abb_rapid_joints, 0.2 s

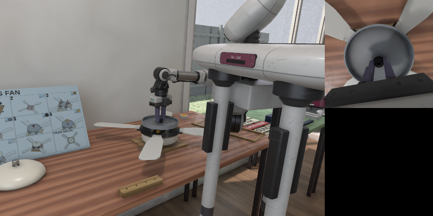R joints 37 105 -71 128 -66 95 -105, 535 181 133, 0 0 -100, 34 -94 0, 25. Torso joints 507. Base. Camera -510 637 490, 88 -39 -25, -40 -92 4
MoveAbsJ [36.5,105.5,-71.2,128.4,-66.4,94.6,-104.7], vmax, fine, tool0;
g_MoveTo 25.3;
Set_torso [506.7];
Set_base [0.0,0.0,0.0];

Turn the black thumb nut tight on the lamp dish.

MoveAbsJ [37.9,109.7,-72.8,128.2,-64.1,90.8,-76.1], vmax, fine, tool0;
g_MoveTo 14.2;
Set_torso [505.6];
